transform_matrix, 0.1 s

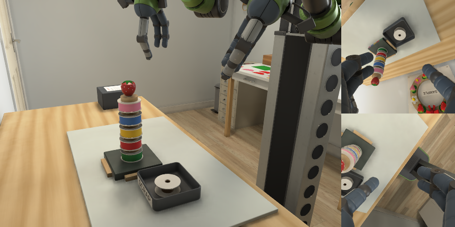R 538 71 304, -21 -19 -96, -70 -65 28, 59, tips 0 -39 145, 12 38 147, -12 38 146. L 502 352 299, 33 -29 -90, 65 76 0, 76, tips 0 47 145, 12 -46 147, -12 -46 147. Base. Camera 808 758 388, -39 -85 -34, -91 42 0
right matrix: 0.680 -0.703 -0.206 0.538 -0.733 -0.652 -0.193 0.071 0.001 0.283 -0.959 0.304; gripper: 0.059; thumb: 0.000 -0.039 0.145; index: 0.012 0.038 0.147; middle: -0.012 0.038 0.146
left matrix: -0.680 0.654 0.331 0.502 0.588 0.757 -0.286 0.352 -0.437 0.000 -0.899 0.299; gripper: 0.076; thumb: 0.000 0.047 0.145; index: 0.012 -0.046 0.147; middle: -0.012 -0.046 0.147
base: 0.000 0.000 0.000

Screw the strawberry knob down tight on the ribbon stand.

done
